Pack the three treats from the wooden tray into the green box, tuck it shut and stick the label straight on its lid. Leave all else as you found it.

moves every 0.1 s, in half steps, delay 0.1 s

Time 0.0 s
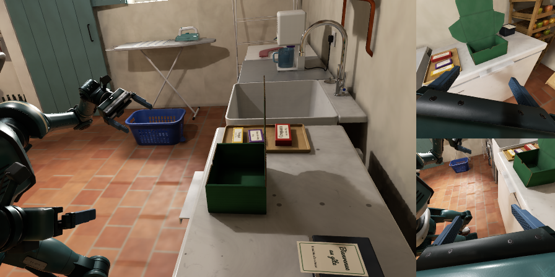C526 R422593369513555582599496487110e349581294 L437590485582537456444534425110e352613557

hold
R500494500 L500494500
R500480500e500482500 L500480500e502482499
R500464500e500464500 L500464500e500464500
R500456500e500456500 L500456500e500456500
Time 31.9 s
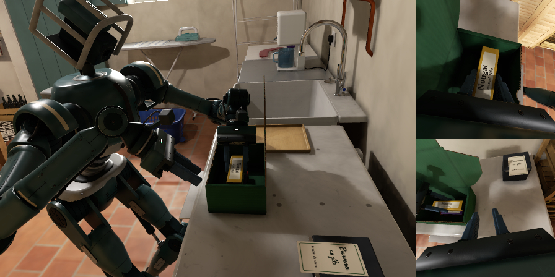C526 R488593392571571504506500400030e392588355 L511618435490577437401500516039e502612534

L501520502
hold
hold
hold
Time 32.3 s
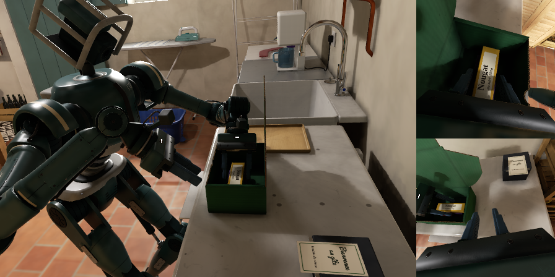C526 R488593392571571504506500400030e392588355 L511623435490577437401500516056e501614536

hold
L501478502
L502452506
L499426509
L492408513498498501474
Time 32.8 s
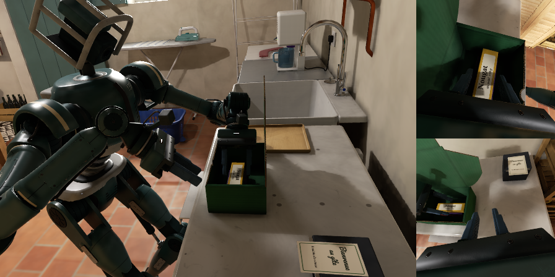C526 R488593392571571504506500400030e392588355 L511618436490577437401500516056e503611535

L478402518496492501500
L468410519496488499500
L470432516496490499500
L477454512498494501500
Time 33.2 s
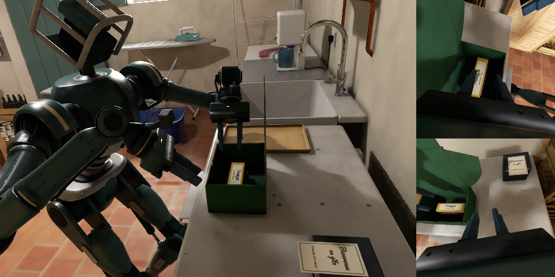C526 R488593392571571504506500400030e392588355 L507598439493575434401500511035e506603535

L487478506
L494492502
hold
hold
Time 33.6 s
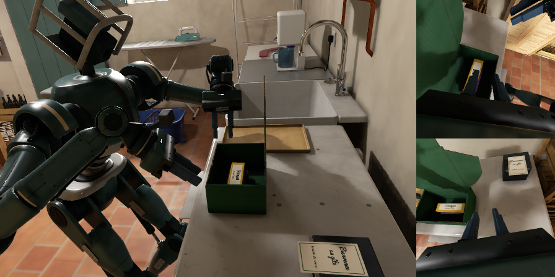C526 R488593392571571504506500400030e392588355 L504592441495575434400500508030e507600535

hold
L502500499500498500500 B499496506
B498489515
L499500498 B498481525
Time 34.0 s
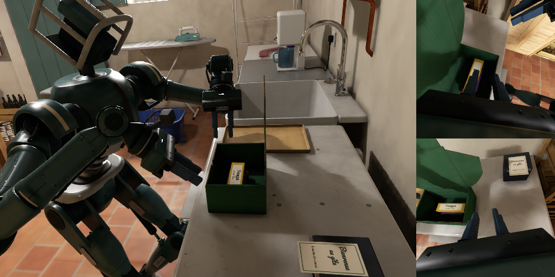C526 R489593392571571506508500400030e394588353 L504592442497574433400500505030e505600535

B497475533
B496471540
B496469543
B496468544
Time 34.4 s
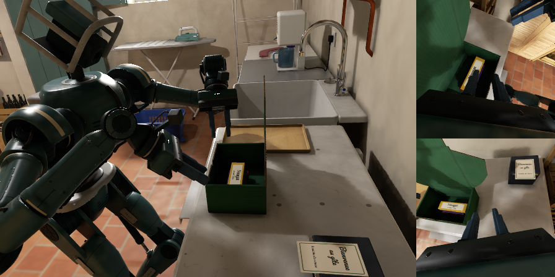C526 R492593392570571513518500402030e400588345 L502592443503575433400500495030e496600536

B496469542
B496473537
B497478530
B498485521
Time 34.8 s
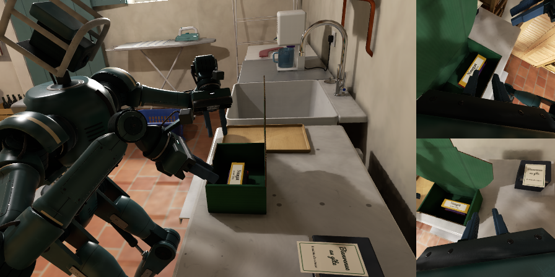C526 R497593393568571521530500404030e411588335 L500592445512575434401500483030e483600537

B499492511
hold
hold
hold
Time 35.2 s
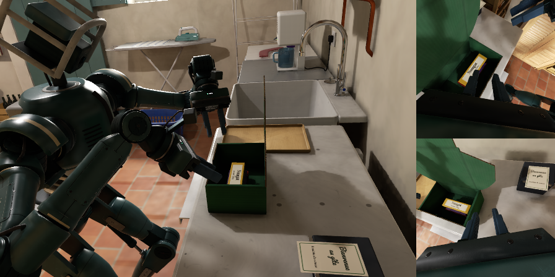C526 R498593394567571523532500405030e415588332 L500592445513575435402500480030e478600536

hold
R502500499500498500500 L501500504
R510498499498490501500 L508496518500504500500
R518494498497480503500 L519494538502506499500
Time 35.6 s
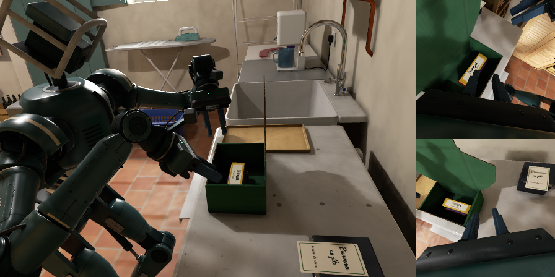C526 R498593394567571524534500406030e415588332 L500592446513575435402500481030e478600537

R530490496495468504500 L532492563504510501500
R538488494493458504500 L538488582504514501500
R542488492493454504500 L543486591506514500500
R542488492493454504500 L543484593506514500500
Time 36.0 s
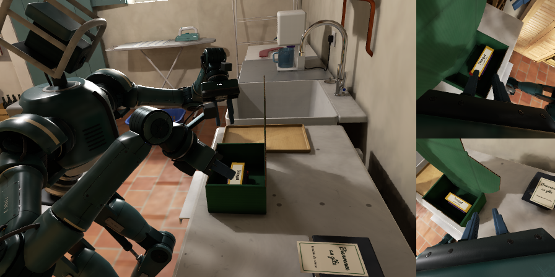C526 R505591392556574538557498418030e420588334 L507589461508576436401501489030e476598544

R542488492491452505500 L546484594506514500500
R541488491491452505500 L547486592506516500500
R541488491491452505500 L556488585507518502500e500454519
R540490489491452505500 L568490572507518502500e504438511
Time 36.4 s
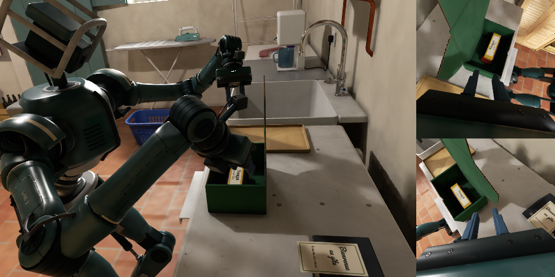C526 R514588391536578551583498444030e433586341 L518586481500579439400501501030e475593551

R540490489491454505500 L582492544506516500500e520430479
R539490489493456504500 L589496519508516497500e531430448
R532492489494466502500 L574500501506512498500
R522494491494478502500 L551500496504508499500
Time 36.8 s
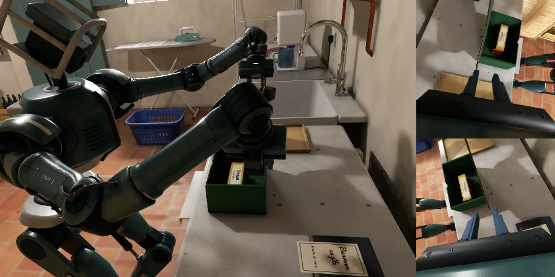C526 R522586389513582556597500477030e447577354 L536585489492582443401500514030e478578547

R511496494496488501500 L526500496504504499500
hold
hold
R500500500
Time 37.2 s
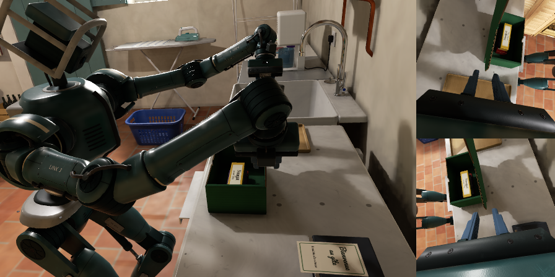C526 R524585388508583555599501485030e452572360 L540585489491583445401500516030e481572539

R501504502 L499504498
R501518508 L497520492
R499534515 L493536485
R501542523 L492544477
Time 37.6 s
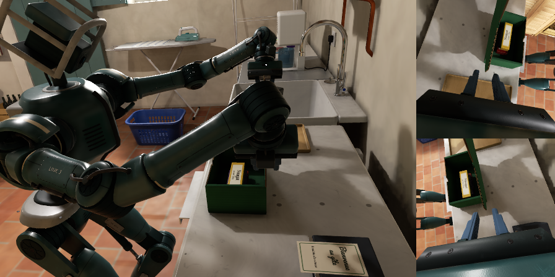C526 R524588389509583555599500484030e452573359 L540588488491583445401500516030e481574540

R503542528 L495544472
R502542527 L497540472
R503536522 L496536476
R503520514 L497522486
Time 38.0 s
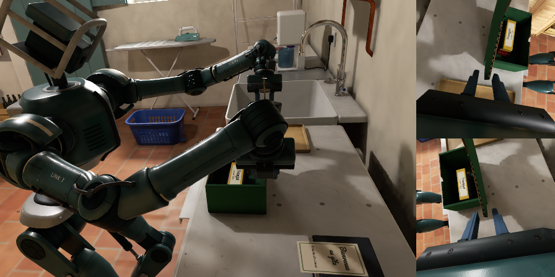C526 R525597395509583555599500484030e451580359 L539597482491583445401500516030e481580540

L499506496
R500500500
R499500498500500500470 L500500500500500500470
hold
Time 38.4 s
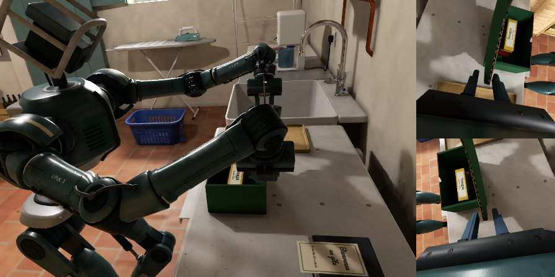C526 R525599396509583555599500484030e451581359 L538598481491583445401500516030e481582540

R500500500
hold
hold
hold
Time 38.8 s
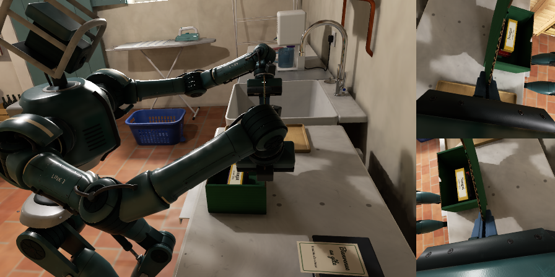C526 R525599396508583555599501484003e451581359 L539598481491583445401500516003e481582540

hold
hold
R496500501499508498500 L496500499500492500500
R492500503499516498500 L492500501500484500500
R489500504499526498500 L485500501501474502500
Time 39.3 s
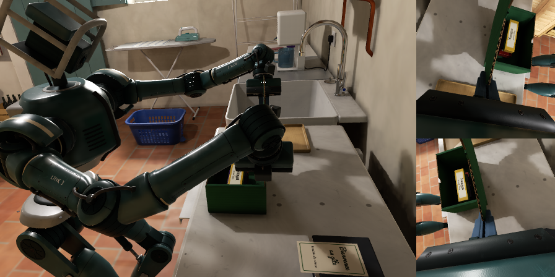C526 R524599396511583555598501480002e450582358 L538598481494583444401501512002e480583542

R483500506500532500500 L481500500501468502500
R482500508502536499500 L478500497501464502500
R482500508502536499500 L480500496501464502500
R482500510502536499500 L479500494501464502500
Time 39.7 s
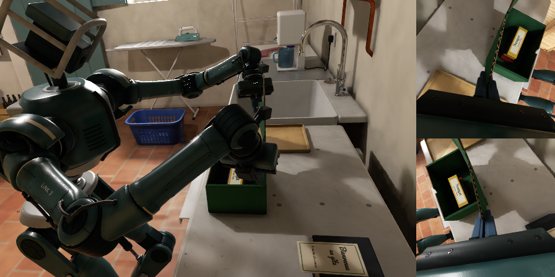C526 R521599397524583550590500456002e444586351 L534598481508583445401501486002e476586550

R483500512502536499500 L479500494501462502500
R484498514502538499500 L480500492501462502500
R484498516500538500500 L482500491501464502500
R486500515500536500500 L482500489501464502500
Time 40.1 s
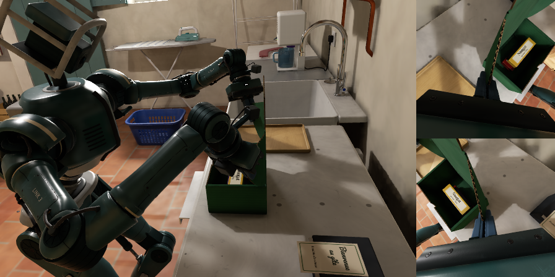C526 R517599399538583541574500432002e438588346 L530598480524583449409501459002e473588557

R486500515502536499500 L482500489501464502500
R489500516502536499500 L483500487501464502500
R489500518502536499500 L485500486501462502500
R491500518500536500500 L487500485501462502500
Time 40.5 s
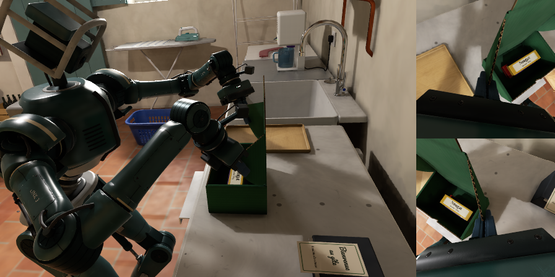C526 R514599403548583529552500414002e436587344 L526598477537582457424501435002e472588558

R492500520501536502500 L487500485501464502500
R494500519503536501500 L488500483501464502500
R494500519502536499500 L488500483501464502500
R496500520500538500500 L490500482501464502500
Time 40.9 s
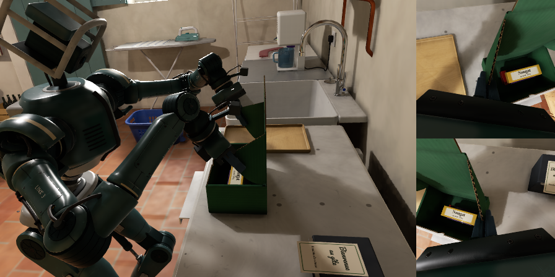C526 R513599407554583514526500403002e440586347 L523598474548583470446500416002e474587555

R498500520500538500500 L490500482501462502500
R498502520502536499500 L492500482501462502500
R500502519502536499500 L494500481500464500500
R500504519501534496500 L494502483499466498500
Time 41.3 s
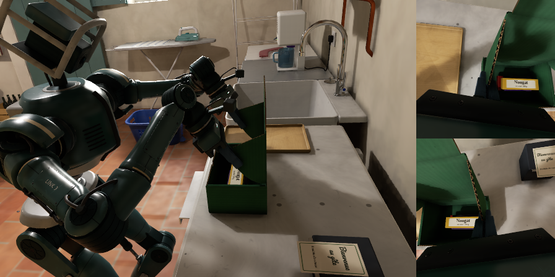C526 R512599411556583498497500400002e446585353 L521598470554583484472500404002e478585546

R497508518501530491500e518492523 L493506485497470492500e511490471
R491516511499518479500e499492498 L487512492498482480500e501492502
R487522504496506470500e482508478 L483520499496494470500e492506521
R484526501495502466500 L484524503495500466500
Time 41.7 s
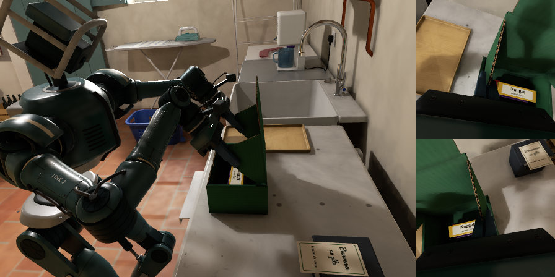C526 R511601415565575487479500402002e449583357 L519600467566575493489499401002e480583541

R485526501496502463500 L486524503494500464500
R487526500495500466500 L488526502495500466500
R487526500496500468500 L488524502496500468500
R490520501496500474500e489516493 L490520501496500474500
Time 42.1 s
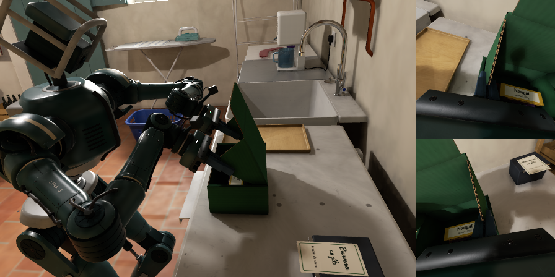C526 R508606415583554484480502402002e445589353 L516606468584554490489498401002e478589547

R494514500499502484500e496502495 L494514502496500482500e494510506
R498508501499502492500e499500498 L496508501
R500502500e502496499
Re502496499
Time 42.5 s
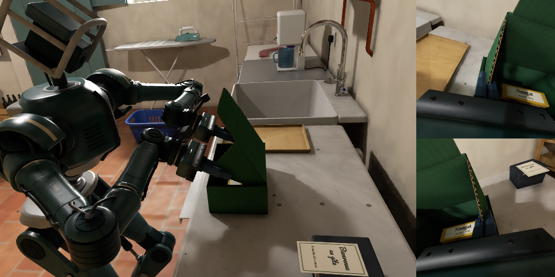C526 R507609415588543483480503402002e443591351 L515608468589544489488498401002e476592548

hold
L500502500498500501522
hold
hold
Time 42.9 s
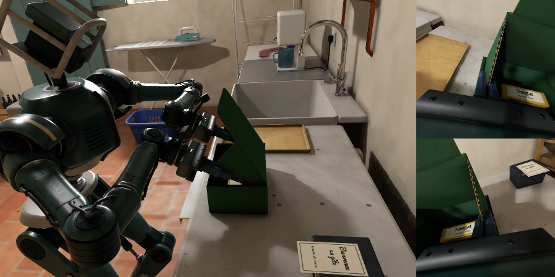C526 R507609415588543483480503402002e443591351 L515608468589544489488498401007e476592548

hold
R500500500500500500500
hold
L496498501
L480496504e503484501
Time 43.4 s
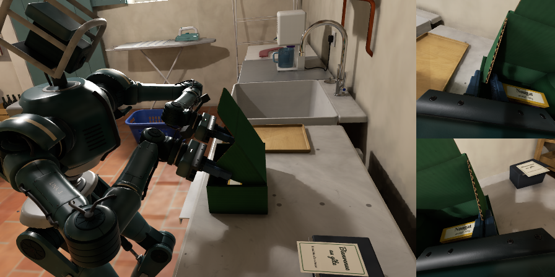C526 R507608415588544483480503402002e443591351 L515608468589544488488497401024e476592548

L463494510e504470505
L454492520501502504500e499458517
L458492533503506509500e487460536
L480494555508516518500e456460584
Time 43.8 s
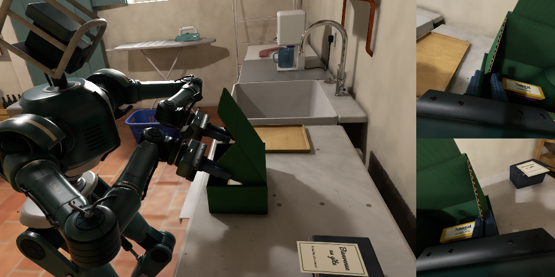C526 R507608415588544483480503402002e443591351 L508607471589545488488497401024e476586550

L502492571511528528500e422466614
L515472558512536530500e420466600
L520450535511540528500
L523438518511542526500
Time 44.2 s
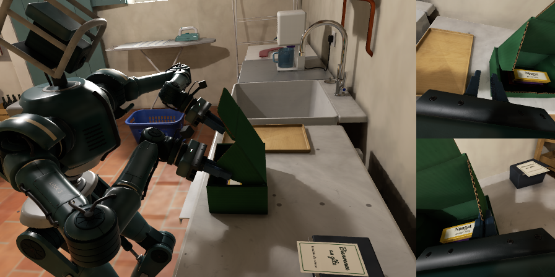C526 R507608415588544483480503402002e443591351 L507604483576561477469502405024e463579571

L522438510509544522540
L522444497509548516540
L525448485509550508540
L525454475507552502540
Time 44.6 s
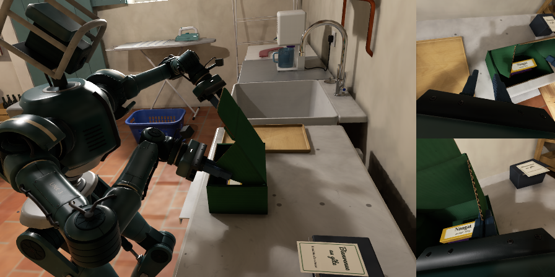C526 R507608415588544483480503402002e443591351 L512591485555574460440502420037e458572575

L526458470506550500534
L525460468508550499500
L524460471508550497500
L525460473506550498500
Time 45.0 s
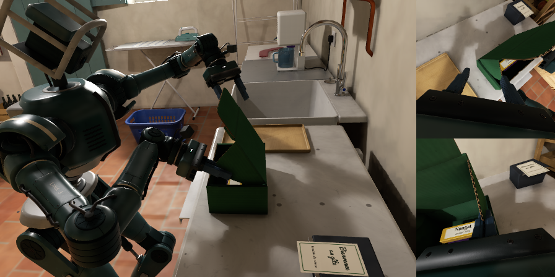C526 R507608415588544483480503402002e443591351 L518581479536577447414505449073e465570568

L525460473506550498500
L525458473508550497500
L523458469508550497500
L520462451506546498500
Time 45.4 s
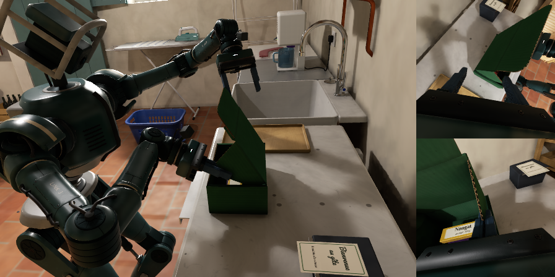C526 R507608415588544483480502402002e443591351 L523572473515579441401507485080e473566556

L511468431506538498500
L499480414503522497500
L491494408501508497500
L488500426
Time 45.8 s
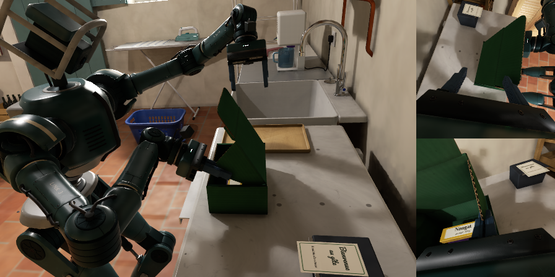C526 R507608415588544483480502402002e443591351 L525565459499582442401508514080e480559536

L491500448
L496500474
L499500492
hold
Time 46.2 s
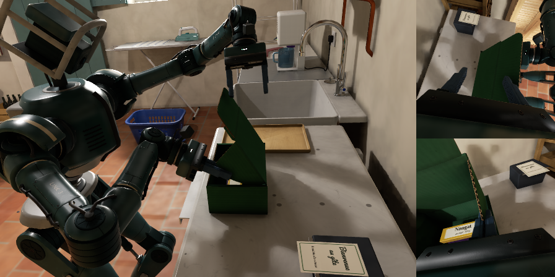C526 R507608415588544483480503402002e443591351 L523565447499582442401509514080e481558528

hold
L484508501e498500520
L466516505
L458524508
L458534506
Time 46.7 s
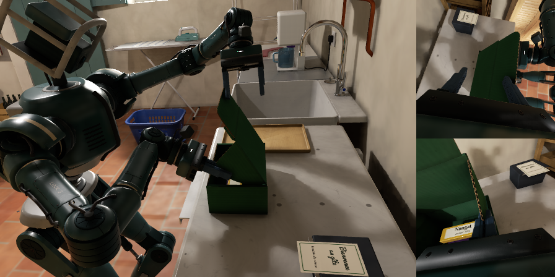C526 R507608415588544483480503402002e443590351 L519566447499582442401509514080e481558532

L462542506
L470552506
R501500497 L482558504
L492560501
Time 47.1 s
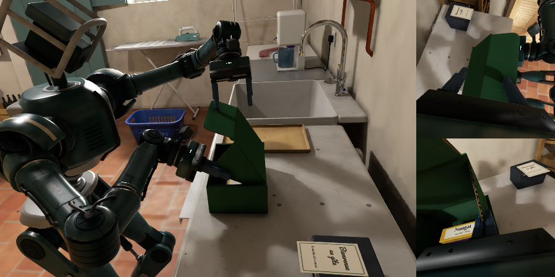C526 R506609415589542483481503402002e443591351 L511576448500581442401510513080e480566540

L503560501
L513558500503502501482
L516548499
L516538497
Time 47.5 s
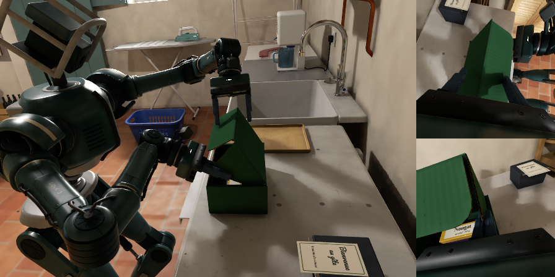C526 R506609415589543483480503402002e443591351 L512587448499581442401508514071e480571541

L508530497
L500528500
L498518501
hold
